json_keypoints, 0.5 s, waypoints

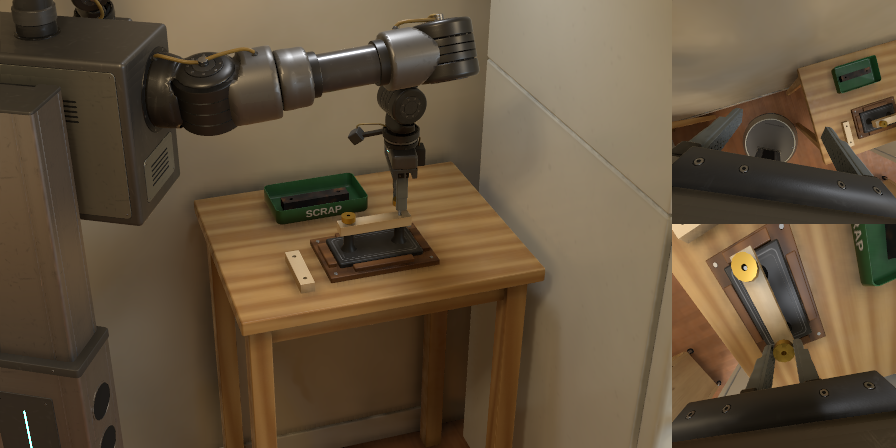R 438 -496 915, 0 0 -100, 95 33 0, 27. L 336 19 1171, 34 0 -94, 1 -100 0, 110. Base. Camera -1361 -798 1930, 84 20 -51, 23 -97 -1
{"right": {"points": [438.3, -495.3, 1035.2, 416.1, -503.4, 915.2, 460.4, -488.2, 915.1]}, "left": {"points": [294.9, 18.9, 1283.8, 336.7, -45.9, 1171.1, 335.7, 84.1, 1171.0]}, "base": [0.0, 0.0, 0.000]}

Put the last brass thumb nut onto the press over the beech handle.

{"right": {"points": [438.9, -495.1, 1029.3, 419.6, -502.2, 909.4, 458.1, -489.0, 909.3]}, "left": {"points": [295.1, 19.0, 1283.7, 336.8, -45.8, 1171.1, 335.8, 84.2, 1170.9]}, "base": [-0.1, 0.0, 0.000]}
